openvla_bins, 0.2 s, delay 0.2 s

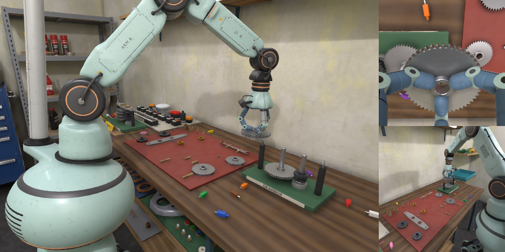R 240 20 825, -1 95 30, -13 -30 94, 21, tips 0 -18 132, 16 10 132, -17 9 131. Base. Camera 1246, 1 -95 -30

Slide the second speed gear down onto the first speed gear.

152 133 117 128 128 128 11 128 128 128 128 128 128 128 128 128 128 128 128
